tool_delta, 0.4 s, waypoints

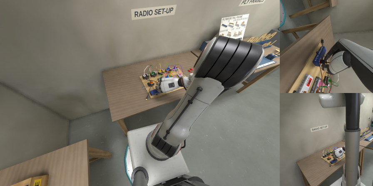R 181 646 523, -23 75 63, -94 0 -34, 9, tips 21 45 177, 22 88 178, 9 62 105, -14 57 94, -30 55 85. Base. Camera 715, 0 81 58, 100 0 0

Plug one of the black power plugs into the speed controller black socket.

R504500503500499500501t500500500i499501500m500500500r500500500l500500500 B500500500
